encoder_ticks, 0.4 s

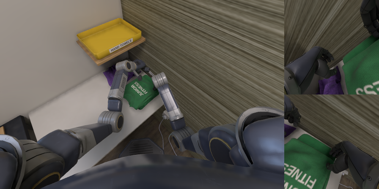R joints -4 14 -12 93 -19 -86 68, 505 -155 885, 7 25 -97, 64 -75 -15, 31, tips 15 24 124, 21 70 125, 4 70 125, -12 70 122, -28 73 109. L joints -28 41 18 55 16 -49 -52, 651 -56 915, 32 -5 -95, -58 78 -24, 31, tips 15 -24 124, 21 -70 125, 4 -70 125, -12 -70 122, -27 -72 109. Torso joints 665. Base. Head -6 60. Camera 100 -8 1509, 49 -5 -87, -11 -99 0
2001,2212,1914,3111,1834,1073,2824,31,15,24,124,21,70,125,4,70,125,-12,70,122,-28,73,109,1724,2512,2255,2675,2229,1495,1456,31,15,-24,124,21,-70,125,4,-70,125,-12,-70,122,-27,-72,109,665,0,0,2048,1979,2731

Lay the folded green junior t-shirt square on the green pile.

1999,2206,1912,3101,1825,1090,2833,31,15,24,124,22,70,125,4,71,125,-12,70,122,-28,73,109,1724,2513,2255,2674,2229,1496,1455,31,15,-24,124,21,-70,125,4,-70,125,-12,-71,122,-27,-73,109,665,0,0,2048,1979,2731
